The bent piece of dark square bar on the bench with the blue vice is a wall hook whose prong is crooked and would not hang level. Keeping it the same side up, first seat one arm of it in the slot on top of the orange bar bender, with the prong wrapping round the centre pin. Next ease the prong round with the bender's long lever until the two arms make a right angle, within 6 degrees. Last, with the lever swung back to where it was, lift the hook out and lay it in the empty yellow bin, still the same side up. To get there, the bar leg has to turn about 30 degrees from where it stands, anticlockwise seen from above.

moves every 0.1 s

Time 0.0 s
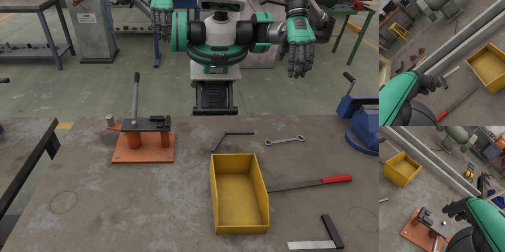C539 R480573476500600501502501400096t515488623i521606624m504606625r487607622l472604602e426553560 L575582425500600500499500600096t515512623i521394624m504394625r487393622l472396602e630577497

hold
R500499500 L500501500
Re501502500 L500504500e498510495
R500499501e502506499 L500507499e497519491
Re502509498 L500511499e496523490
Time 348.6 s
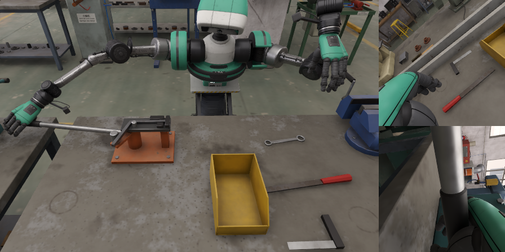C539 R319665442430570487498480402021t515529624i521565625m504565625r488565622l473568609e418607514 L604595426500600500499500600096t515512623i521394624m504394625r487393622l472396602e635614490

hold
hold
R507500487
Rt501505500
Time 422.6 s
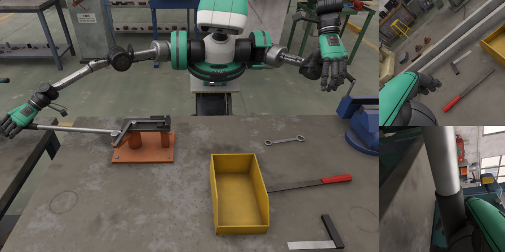C539 R318664437431570485496475403022t515528625i521565625m504565625r488565622l473568609e419614510 L604594426500600500499500600096t515512623i521394624m504394625r487393622l472396602e635614490

hold
hold
hold
hold
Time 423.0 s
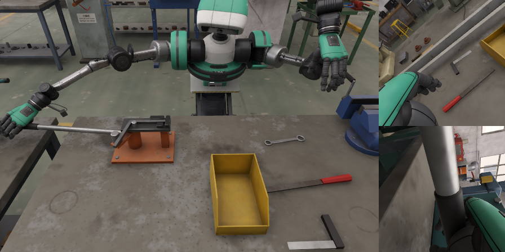C539 R318664437431571484495474404022t515528625i521565625m504565625r488565622l473568609e419615510 L604594426500600500499500600096t515512623i521394624m504394625r487393622l472396602e635614490

Rt501511498
R511499485510500502500t501512498
hold
hold
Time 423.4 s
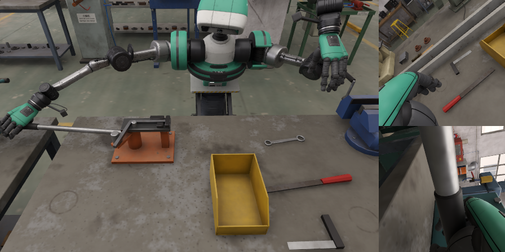C539 R318664437431571484495474404021t516529624i521565625m504565625r488565622l473568609e419615510 L604594426500600500499500600096t515512623i521394624m504394625r487393622l472396602e635614490

hold
hold
hold
Rt500510499
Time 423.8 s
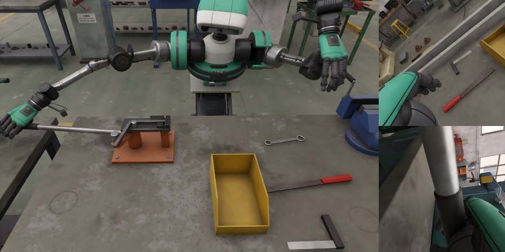C539 R318664437431571484495474404021t516529624i521565625m504565625r488565622l473568609e419615510 L604594426500600500499500600096t515512623i521394624m504394625r487393622l472396602e635614490

hold
hold
hold
hold
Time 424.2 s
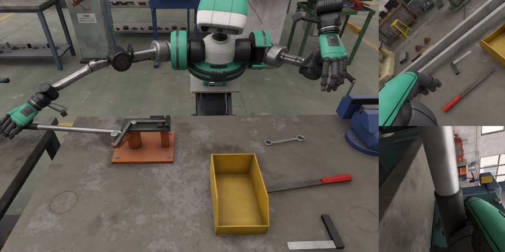C539 R318664437431571484496474404022t515528625i521565625m504565625r488565622l473568609e419615510 L604594426500600500499500600096t515512623i521394624m504394625r487393622l472396602e635614490

hold
R511499485t501511498
hold
hold
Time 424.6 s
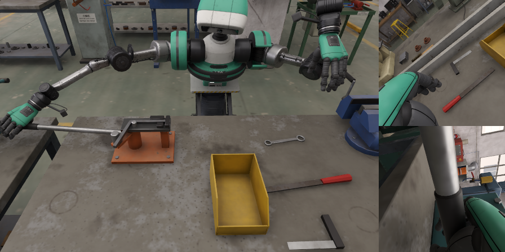C539 R318664437431570484496474404020t516529624i521565625m504565625r488565622l473568609e419615510 L604594426500600500499500600096t515512623i521394624m504394625r487393622l472396602e635614490

hold
hold
hold
hold
